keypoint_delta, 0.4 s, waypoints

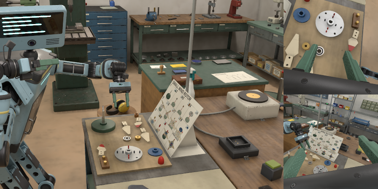R -337 385 1195, 78 7 62, 59 -42 -69, 110. L -86 726 1595, 13 77 -62, -97 -3 -25, 54. Base. Camera 933, 1 38 92, 100 -3 0

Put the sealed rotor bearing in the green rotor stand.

R500500500 L527645476506507508505503509
